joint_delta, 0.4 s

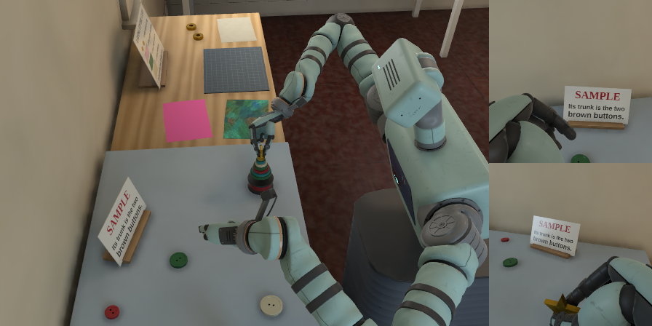R joints 85 103 -62 143 73 -40 116, 470 -159 126, 8 68 -73, 100 -9 3, 0, tips 15 33 104, 14 46 105, 5 38 55. L joints 74 73 -32 114 94 -65 100, 592 141 182, 8 -74 -67, -99 -11 0, 22, tips 13 -15 104, 13 -64 105, 6 -37 62. Torso joints 119. Base. Camera 579 839 994, -5 -74 -67, -100 7 -1

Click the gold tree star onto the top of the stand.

R485489494497470503512501t499511496i502487495m500500499 L503497498495501498498501t500500500i500501500m500500499 B500500500
